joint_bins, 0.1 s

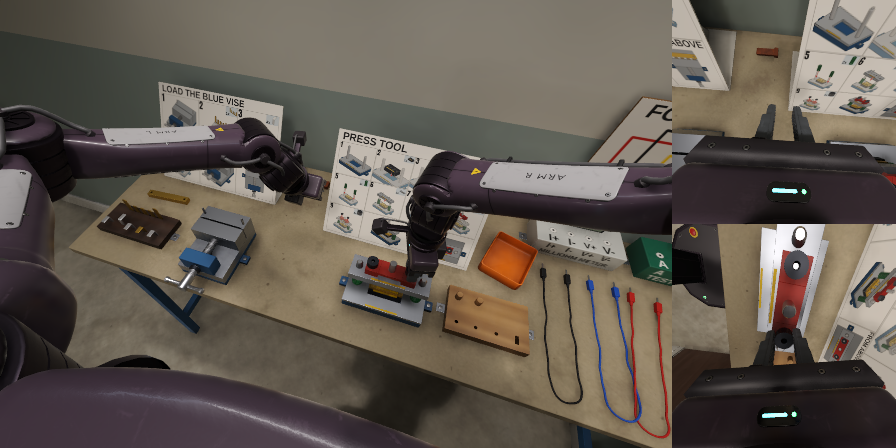R joints 96 6 -124 80 -58 11 -119, 500 -25 1004, 0 0 -100, 97 24 0, 25. L joints 82 53 -104 94 -43 -26 -58, 615 261 1042, 54 0 -84, 0 -100 0, 23. Torso joints 914. Base. Camera 128 26 1617, 57 19 -80, 32 -95 0

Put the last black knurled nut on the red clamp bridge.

129 129 129 130 127 128 128 0 128 128 128 128 128 128 128 54 128 128 128 128
